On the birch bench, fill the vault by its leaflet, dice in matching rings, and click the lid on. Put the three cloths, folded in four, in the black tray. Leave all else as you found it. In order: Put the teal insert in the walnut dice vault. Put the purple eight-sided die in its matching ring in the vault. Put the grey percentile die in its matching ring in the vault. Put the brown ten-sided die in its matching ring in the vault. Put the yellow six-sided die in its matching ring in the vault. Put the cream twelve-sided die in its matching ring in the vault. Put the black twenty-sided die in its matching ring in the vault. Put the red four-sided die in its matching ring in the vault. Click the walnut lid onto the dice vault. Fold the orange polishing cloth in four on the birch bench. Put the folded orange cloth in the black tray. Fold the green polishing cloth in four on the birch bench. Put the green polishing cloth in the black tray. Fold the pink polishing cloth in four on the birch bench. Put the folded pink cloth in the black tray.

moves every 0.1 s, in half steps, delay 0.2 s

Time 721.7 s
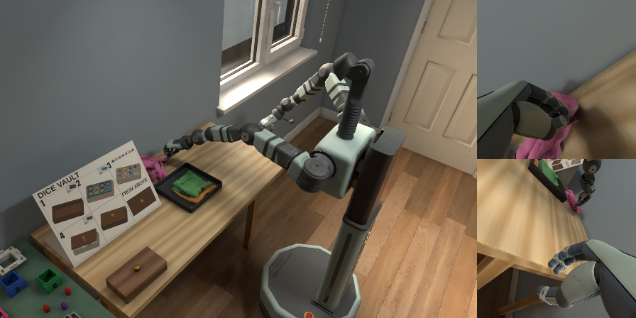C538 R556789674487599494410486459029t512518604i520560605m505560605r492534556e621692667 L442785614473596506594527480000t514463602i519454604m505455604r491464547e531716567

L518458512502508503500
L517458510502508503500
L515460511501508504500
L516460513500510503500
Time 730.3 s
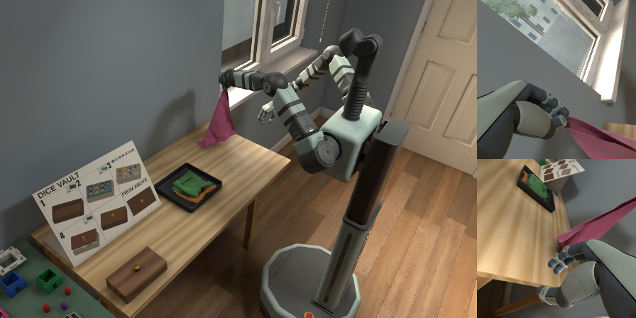C538 R556768674487599494410486459029t512518604i520560605m505560605r492534556e621671667 L502718660493594534521534408000t513463602i519455604m506456604r491464547e546660564

hold
hold
hold
hold
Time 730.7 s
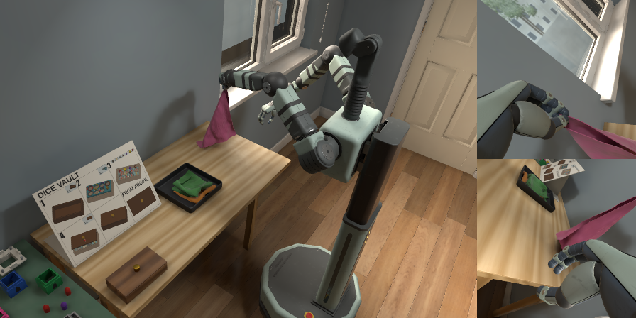C538 R556768674487599494410486459029t512518604i520560605m505560605r492534556e621671667 L502718660493594534521534408000t513463602i519455604m506456604r491464547e546660564

hold
hold
hold
hold
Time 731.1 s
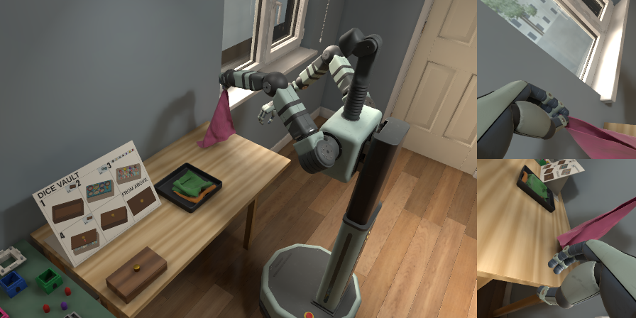C538 R556768674487599494410486459029t512518604i520560605m505560605r492534556e621671667 L502718660493594534521534408000t513463602i519455604m506456604r491464547e546660564

hold
hold
hold
hold
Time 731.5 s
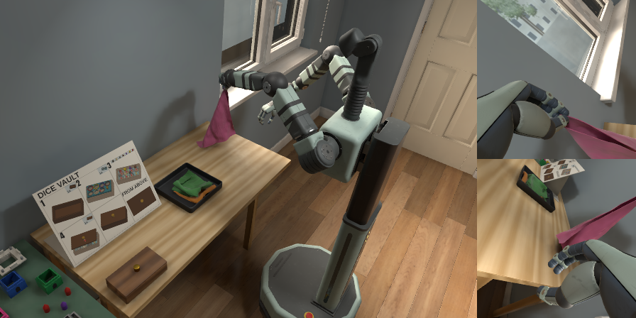C538 R556768674487599494410486459029t512518604i520560605m505560605r492534556e621671667 L502718660493594534521534408000t513463602i519455604m506456604r491464547e546660564

hold
hold
hold
hold
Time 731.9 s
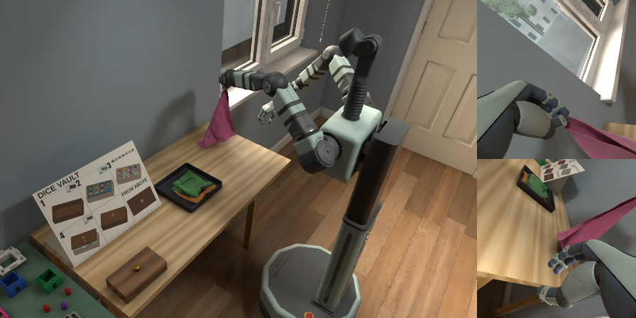C538 R556768674487599494410486459029t512518604i520560605m505560605r492534556e621671667 L502718660493594534521534408000t513463602i519455604m506456604r491464547e546660564

hold
hold
hold
hold
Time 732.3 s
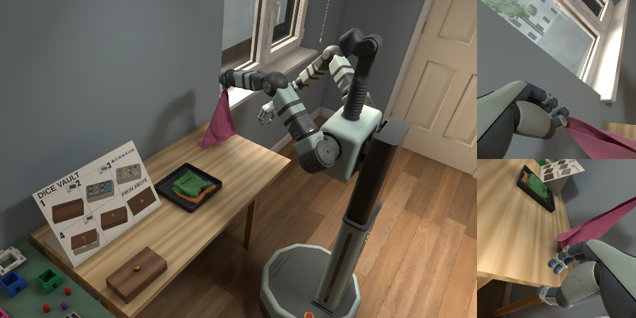C538 R556768674487599494410486459029t512518604i520560605m505560605r492534556e621671667 L502718660493594534521534408000t513463602i519455604m506456604r491464547e546660564

hold
hold
hold
hold
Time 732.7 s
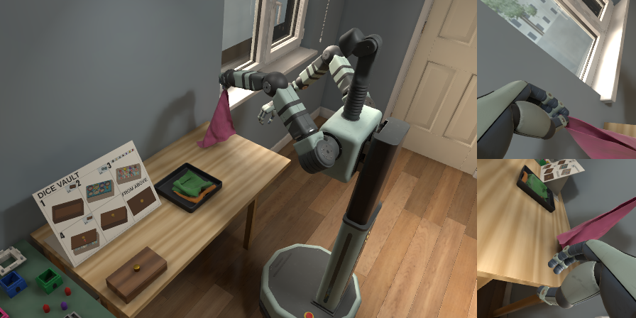C538 R556768674487599494410486459029t512518604i520560605m505560605r492534556e621671667 L502718660493594534521534408000t513463602i519455604m506456604r491464547e546660564

hold
hold
hold
hold
hold
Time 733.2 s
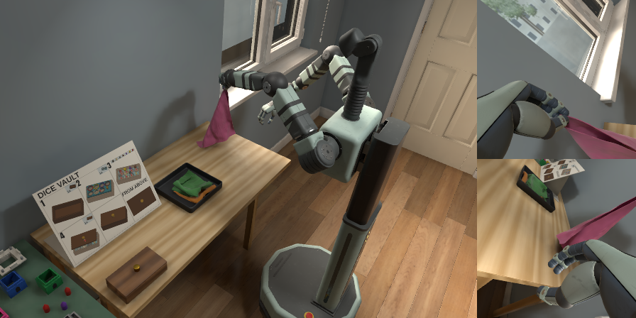C538 R556768674487599494410486459029t512518604i520560605m505560605r492534556e621671667 L502718660493594534521534408000t513463602i519455604m506456604r491464547e546660564

hold
hold
hold
hold
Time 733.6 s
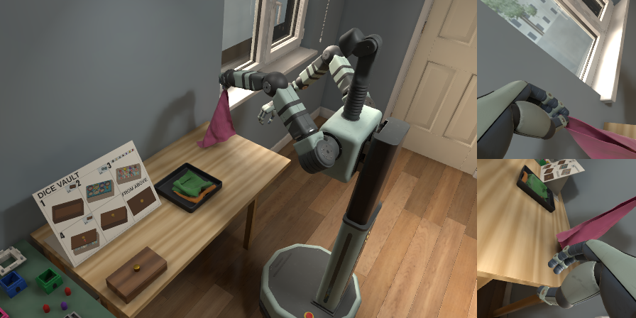C538 R556768674487599494410486459029t512518604i520560605m505560605r492534556e621671667 L502718660493594534521534408000t513463602i519455604m506456604r491464547e546660564

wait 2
L505502494500502500500
L511506492
L519510489498504501500
L524514488497506500500
L525516487497506500500
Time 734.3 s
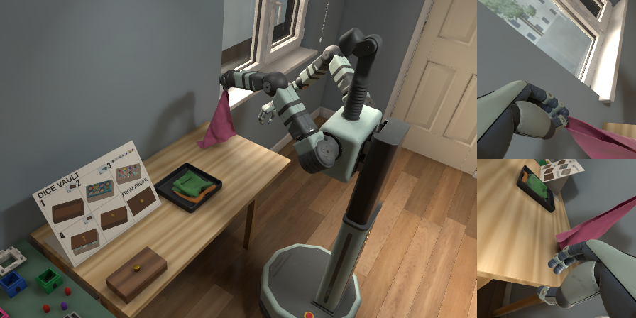C538 R556768674487599494410486459029t512518604i520560605m505560605r492534556e621671667 L503719659493594534520534408000t513463602i519455604m506456604r491464547e547659564

L525516487
L525514487498504501500e495496493
L524514486497506500500
L523512484497506500500
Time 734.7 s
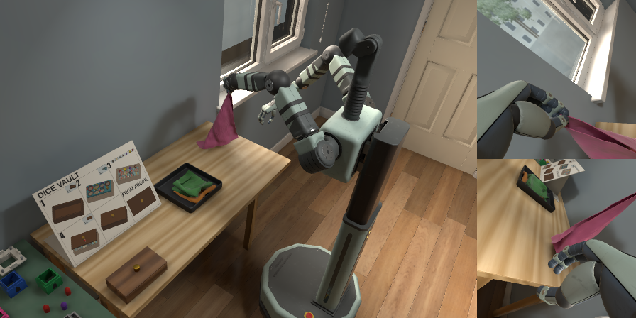C538 R556768674487599494410486459029t512518604i520560605m505560605r492534556e621671667 L508722657494595532517533407000t513463602i519455604m506456604r491464547e549657564

L524512486499506498500
L526512484499506498500
L525512483497506500500
L525510483
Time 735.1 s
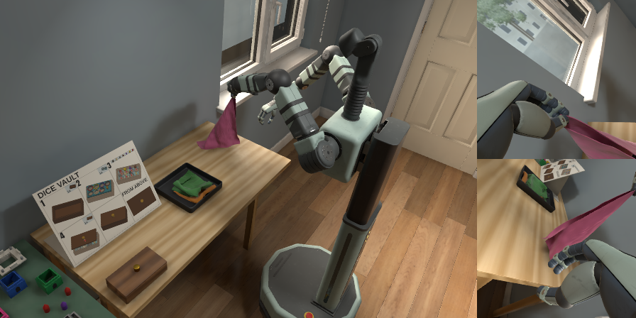C538 R556768674487599494410486459029t512518604i520560605m505560605r492534556e621671667 L513725655496595531513531406000t513463602i519455604m506456604r491464547e549656562

L526508482497504500500e500494493
L526508482497506500500e491494487
L525506480497506500500e492494489
R500498497 L525506480497506500500
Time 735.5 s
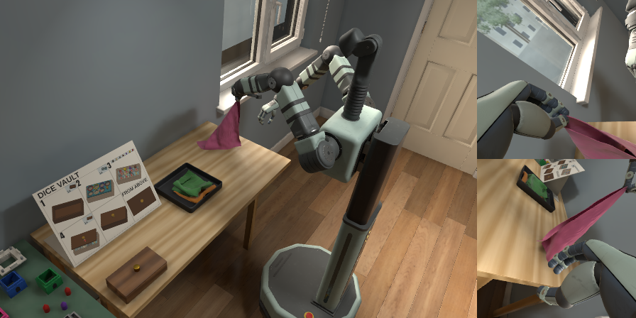C538 R556768674487599494410486459029t512518604i520560605m505560605r492534556e621671667 L519728652497596529510529405000t513463602i519455604m506456604r491464547e550653561

L525504480497506500500
L525504480497506500500
L525504480497504500500
L524502478498504501500
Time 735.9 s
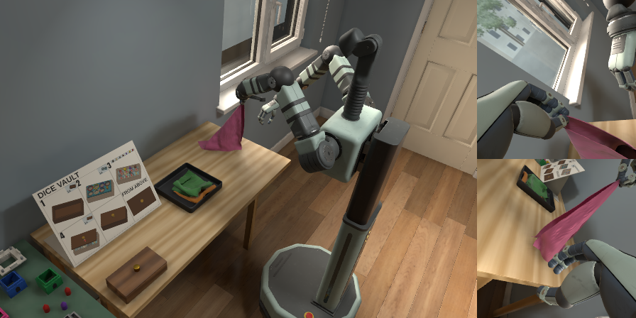C538 R556768674487599494410486459029t512518604i520560605m505560605r492534556e621671667 L524729648498596527506527404000t513463602i519455604m506456604r491464547e550651559

L526502477498506501500
L526500477497506500500
L524500478497506500500
L519500482
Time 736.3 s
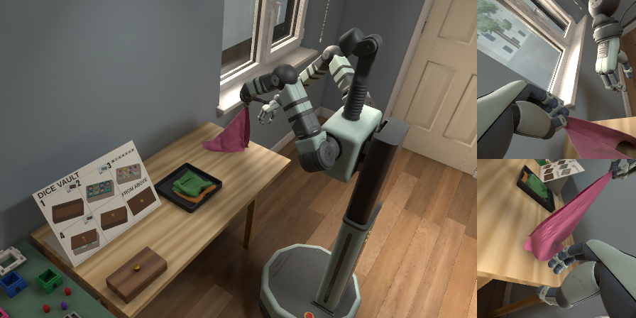C538 R556768674487599494410486459029t512518604i520560605m505560605r492534556e621671667 L529730644499597526502526403000t513463602i519455604m506456604r491464547e553648557

L512500486499502498500
hold
L502498496
hold
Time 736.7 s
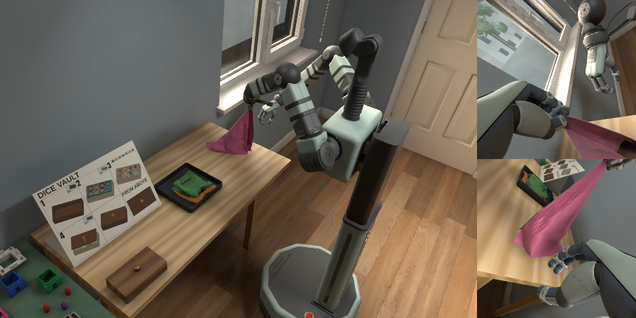C538 R556768674487599494410486459029t512518604i520560605m505560605r492534556e621671667 L533731641500597524500524403000t513463602i519455604m506456604r491464547e554647556

L502498496
hold
hold
hold
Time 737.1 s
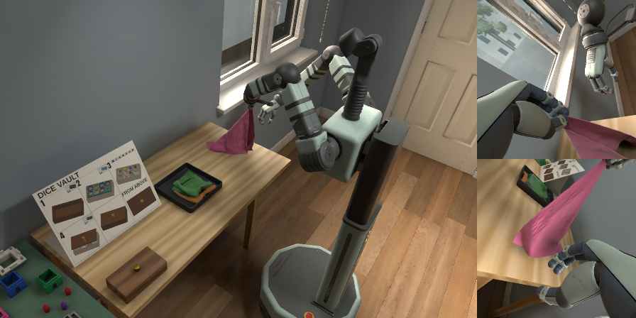C538 R556768674487599494410486459029t512518604i520560605m505560605r492534556e621671667 L533731641501597524500524403000t513463602i519455604m506456604r491464547e554646556

hold
hold
hold
hold
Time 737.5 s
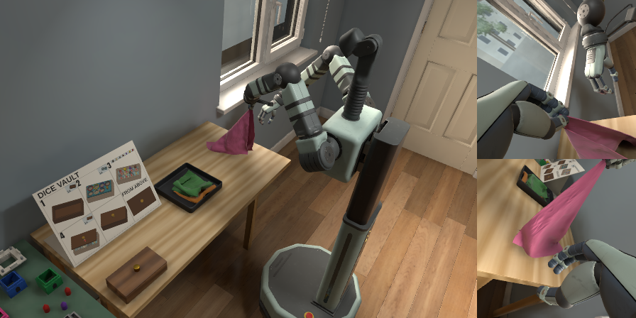C538 R556768674487599494410486459029t512518604i520560605m505560605r492534556e621671667 L533731641501597524500524403000t513463602i519455604m506456604r491464547e554646556

hold
hold
hold
hold
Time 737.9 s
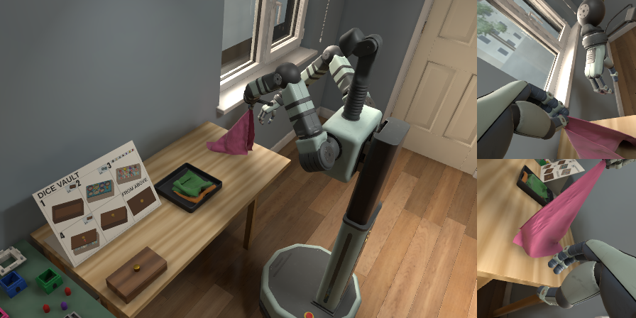C538 R556768674487599494410486459029t512518604i520560605m505560605r492534556e621671667 L533731641501597524500524403000t513463602i519455604m506456604r491464547e554646556

hold
hold
hold
hold
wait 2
